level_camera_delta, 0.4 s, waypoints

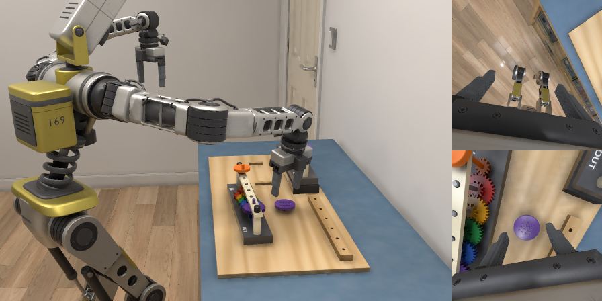R 159 532 1206, -10 98 14, 80 0 60, 68. L -267 320 1670, 0 100 0, 70 0 -71, 110. Base. Camera 610, 0 33 94, 100 1 0

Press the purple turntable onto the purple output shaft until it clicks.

R499536497500500500500 L500500500 B500501500
